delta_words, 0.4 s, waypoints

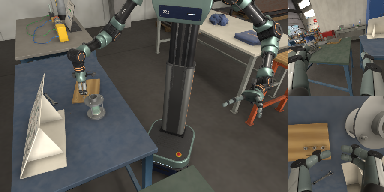R -355 704 980, 2 100 0, 15 -1 -99, 22, tips 0 -20 130, 12 19 131, -12 19 131. L 420 561 660, -71 7 -70, -66 28 69, 126, tips 0 75 145, 12 -74 147, -12 -74 147. Base. Camera 808, 0 60 80, 100 0 0

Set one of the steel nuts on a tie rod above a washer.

R left 28 down 40 away 36 ccw 46 tipleft 1 close 1t500500500i500500500m500500500 L right 0 B500500500
